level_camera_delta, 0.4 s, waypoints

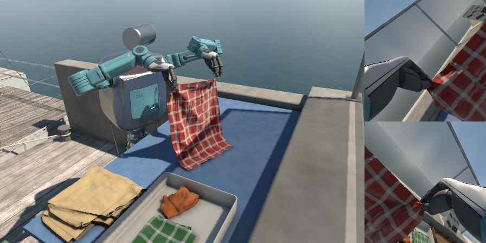R -44 370 1039, 35 85 -40, 65 -53 -54, 0, tips 13 43 123, 22 48 125, 4 45 124. L 161 371 1217, 35 85 -40, -44 53 72, 0, tips 14 -44 124, 21 -49 125, 4 -46 125. Base. Camera 752, -1 46 89, 100 3 0

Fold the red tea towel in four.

R481529523505500504500t506533482i496475486m501491494 L481529523505500504500t506465480i497524487m502511493 B500500500
